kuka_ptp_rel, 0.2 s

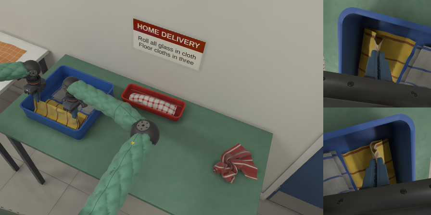R joints 90 1 -100 82 101 -82 -15, 701 268 959, -18 -2 -98, -98 -7 18, 2. L joints 94 71 -105 104 94 -87 -54, 684 513 959, -18 -1 -98, 98 7 -18, 2. Torso joints 713. Camera 115 -472 2140, 58 24 -78, 47 -88 8

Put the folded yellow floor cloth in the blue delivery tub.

R: PTP_REL {A1 -1.03, A2 -0.90, A3 0.03, A4 -3.23, A5 1.13, A6 -1.36, A7 -2.32}
R: GRIP(3.1)
L: PTP_REL {A1 -0.23, A2 -1.67, A3 -0.92, A4 -2.28, A5 0.70, A6 0.00, A7 -0.70}
L: GRIP(3.0)
SET_torso({t1 -1.0})
